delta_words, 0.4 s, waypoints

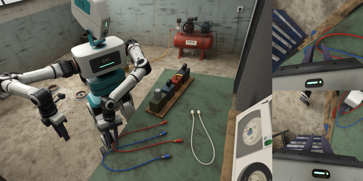R -435 655 542, 0 100 0, 84 0 -54, 34. L -226 823 599, -4 96 -29, 84 19 51, 34. Base. Camera 853, -7 60 80, 99 11 0

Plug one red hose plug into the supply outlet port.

R right 3 away 3 cw 2 L right 14 up 46 away 7 cw 4 B500500500
